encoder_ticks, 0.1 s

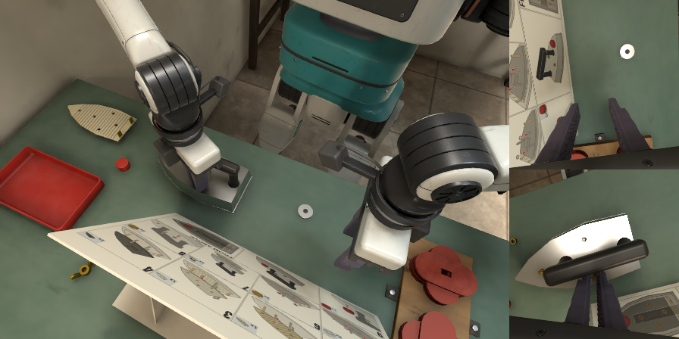R joints 101 27 -109 94 -79 76 -98, 467 -108 55, -3 1 -100, 32 95 0, 10. L joints 100 43 -97 103 -83 88 -23, 458 187 114, 0 -1 -100, -99 -14 0, 46. Torso joints 315. Base. Camera 666 118 580, -46 -24 -86, -52 85 4
3193,2354,809,3116,1147,2910,935,10,3190,2534,939,3216,1109,3046,1788,46,315,0,0,2048

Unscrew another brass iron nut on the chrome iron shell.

3195,2349,808,3114,1150,2912,854,7,3190,2534,940,3216,1109,3046,1788,46,315,0,0,2048
